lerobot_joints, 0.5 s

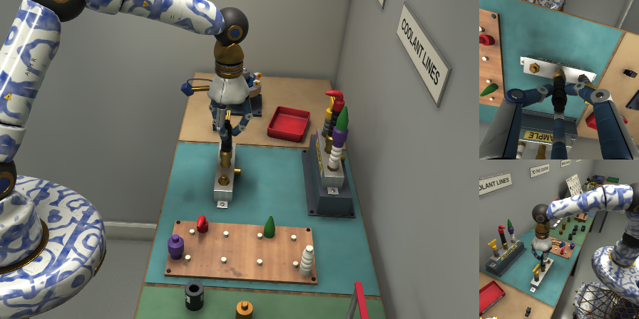R joints -70 36 -41 85 24 68 -54, 433 343 136, 1 -1 -100, 18 98 0, 19, tips 0 -18 146, 16 9 146, -14 8 146. Torso joints 521. Base. Camera 573 -573 760, -9 79 -61, 99 15 4
{"j1.pos": -70.4, "j2.pos": 35.5, "j3.pos": -41.4, "j4.pos": 85.4, "j5.pos": 24.0, "j6.pos": 68.2, "j7.pos": -54.2, "grip.pos": 14, "thumb_x.pos": 0.0, "thumb_y.pos": -17.8, "thumb_z.pos": 145.6, "index_x.pos": 16.1, "index_y.pos": 9.3, "index_z.pos": 145.7, "middle_x.pos": -14.3, "middle_y.pos": 8.3, "middle_z.pos": 145.7, "t1.pos": 520.9, "forward.pos": 0.0, "left.pos": 0.0, "turn_left.pos": 0.0}

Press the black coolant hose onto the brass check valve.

{"j1.pos": -70.4, "j2.pos": 35.6, "j3.pos": -41.4, "j4.pos": 85.6, "j5.pos": 24.0, "j6.pos": 68.0, "j7.pos": -54.3, "grip.pos": 36, "thumb_x.pos": 0.0, "thumb_y.pos": -33.4, "thumb_z.pos": 146.6, "index_x.pos": 29.9, "index_y.pos": 17.7, "index_z.pos": 146.6, "middle_x.pos": -30.2, "middle_y.pos": 16.8, "middle_z.pos": 146.6, "t1.pos": 520.7, "forward.pos": -0.1, "left.pos": 0.0, "turn_left.pos": 0.0}
